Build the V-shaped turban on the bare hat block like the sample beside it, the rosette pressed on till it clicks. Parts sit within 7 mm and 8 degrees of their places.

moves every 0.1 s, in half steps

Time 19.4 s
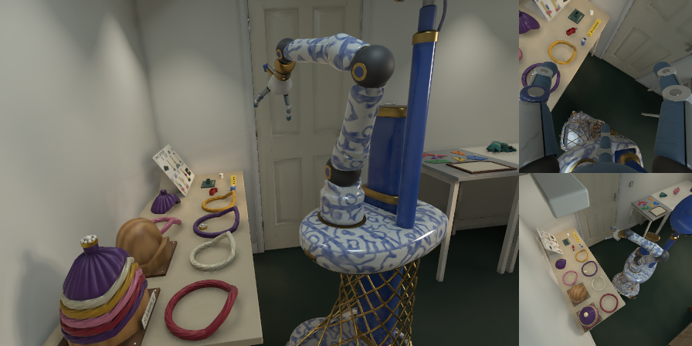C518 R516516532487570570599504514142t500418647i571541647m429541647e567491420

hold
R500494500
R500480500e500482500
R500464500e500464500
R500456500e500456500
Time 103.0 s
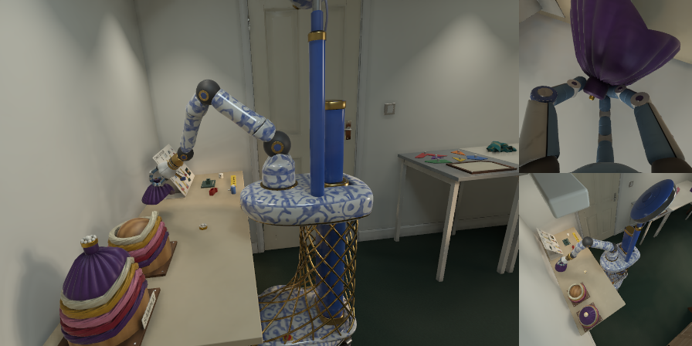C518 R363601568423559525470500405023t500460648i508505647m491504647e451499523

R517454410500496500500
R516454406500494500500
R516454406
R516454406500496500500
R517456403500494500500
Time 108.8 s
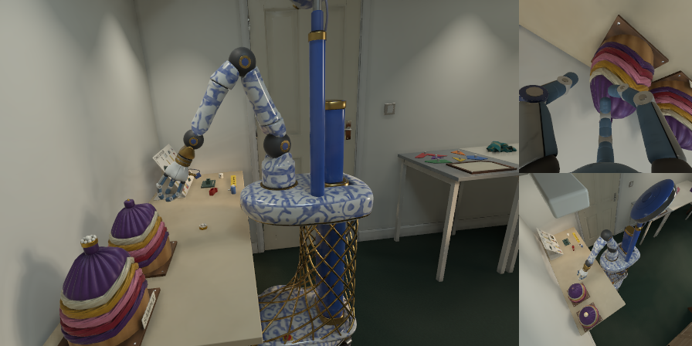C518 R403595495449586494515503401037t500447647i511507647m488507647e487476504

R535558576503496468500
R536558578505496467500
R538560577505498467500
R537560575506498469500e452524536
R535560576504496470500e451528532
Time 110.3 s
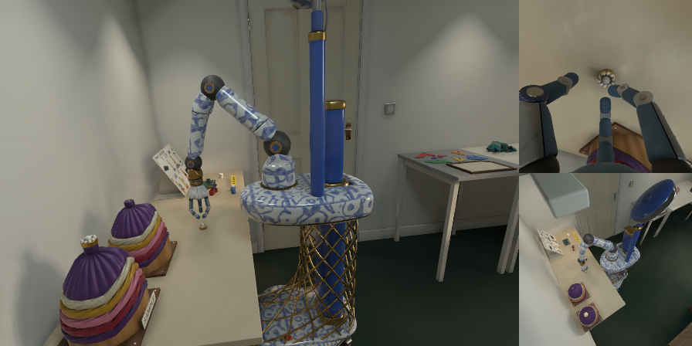C518 R424635533500600499522499402036t500448647i511507647m488507647e455496528

hold
hold
R501510497t500518500i514508500m487508501
R501524497i519511500m482510500
R501540497500502500500
R501546497
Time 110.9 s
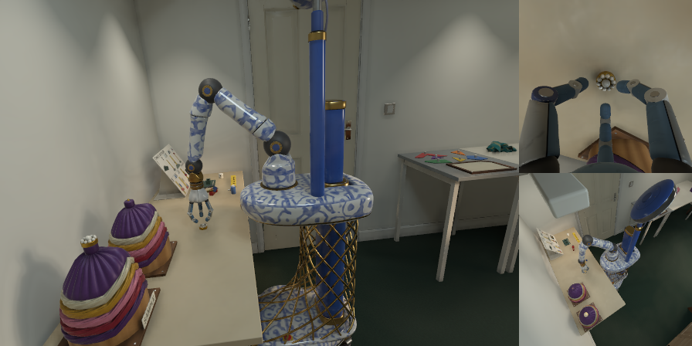C518 R424640532500600499521499402048t500464647i526515647m474515647e451500528

R500542500
R500534500
R500524500
R500514500
hold
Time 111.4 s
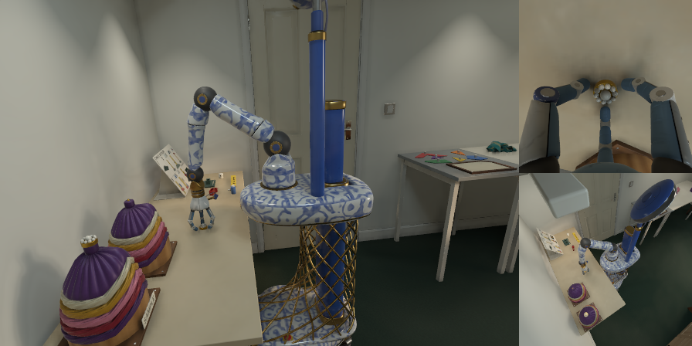C518 R424648532500600499521499402053t500466647i530518647m470517647e446506529

R500500500
hold
Ri500499500
Rt500503500i497498500m503499500
Rt500509500i492495500m507496500
Rt500513500i489494500m511494500
Rt500513500i489494500m511494500
Rt500511500i489494500m511494500
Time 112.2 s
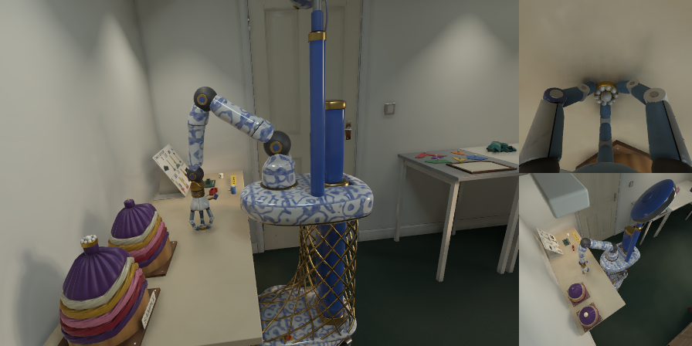C518 R424648532500600499521499402034t500476647i523513647m478513647e446506529

Rt500503498i495497497m503498498
Rt500508495i489493493m510494494
Rt500513492i483489489m516491490
Ri483490491
hold
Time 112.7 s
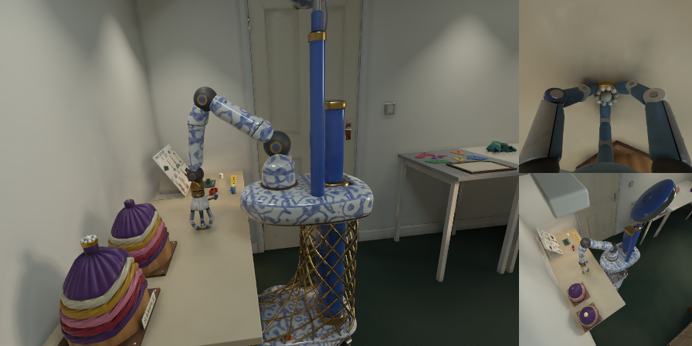C518 R424648532500600499521499402032t500477646i522513646m479511646e446506529

Ri484490492
Rt500512495
hold
R500498500
R500486500
R499468498
R495448493
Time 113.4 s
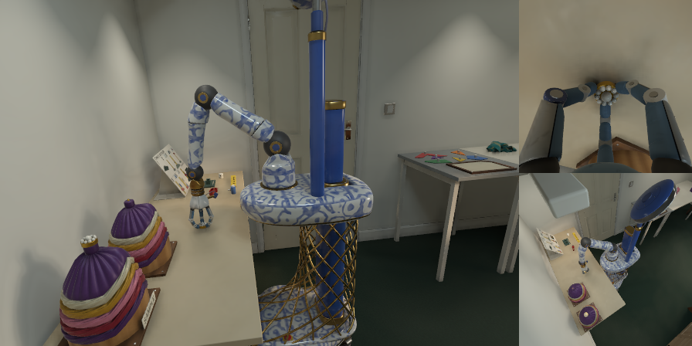C518 R424645532500600499521499402032t500477646i522513646m479511646e448504529

R491432489
R482426479500502500500
R476428471
R476444471e528472468
R481462478499502498500e517484473
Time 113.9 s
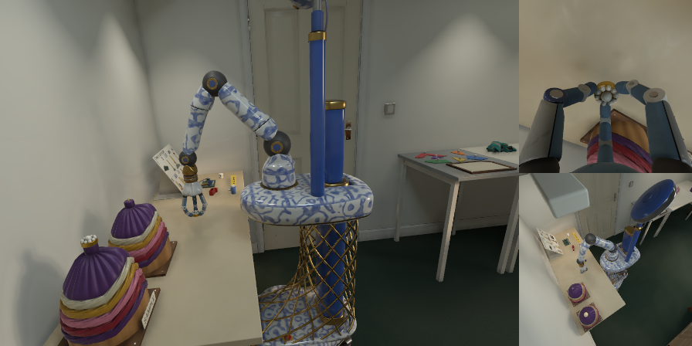C518 R419627526500600499520499402032t500477646i522513646m479511646e458492523

R486478484i484489492m516493493e509492485
R492486491e504496494
Re502496499
hold
hold
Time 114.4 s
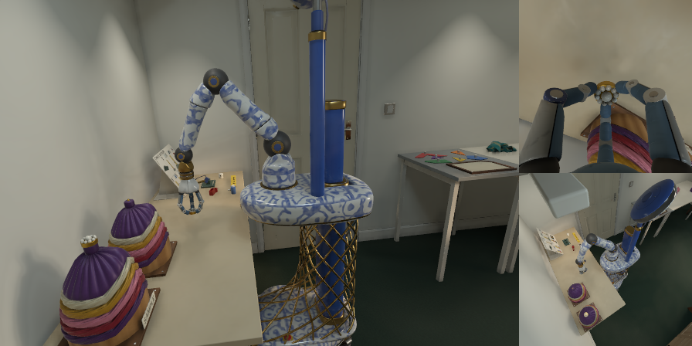C518 R417624524500600499519499402032t500477646i522512646m480512646e459491521

R494488492
R486472482
R474454470501502502500
R465442461
R459430450500504500500
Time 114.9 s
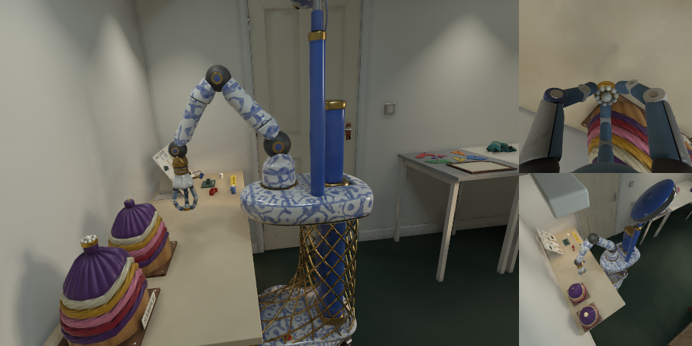C518 R412615518500600499519499402032t500477646i522512646m480512646e463488517

R456424445
R452422440500504500500
R449426439500504500500
R446430436500504500500
R445434434500504500500
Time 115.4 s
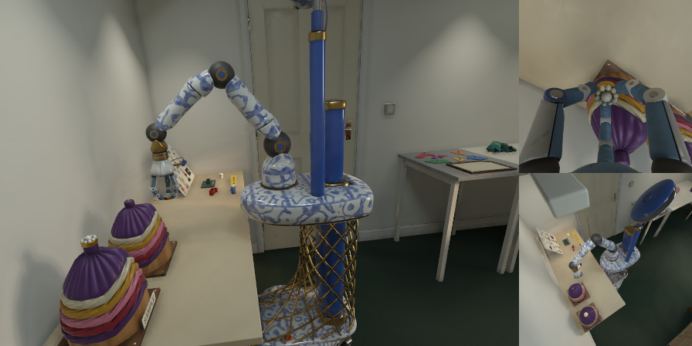C518 R399595502500600500515500401032t500477646i522512646m480512646e466486510

R443436433500504500500
R442440432
R441442430498504501500
R441444430498504501500
R444446433500504500500
